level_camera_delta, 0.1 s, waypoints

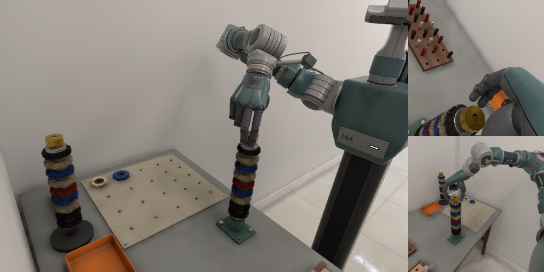R 129 247 546, 0 100 -1, -36 -1 -93, 44, tips 15 17 124, 24 76 126, 6 76 125, -10 40 66, -21 39 60. Base. Camera 535, 3 43 90, 100 -8 0

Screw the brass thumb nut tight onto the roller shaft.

R500499502501506499492t500505500i500495500m500495500r500500500l501501499 B500500500
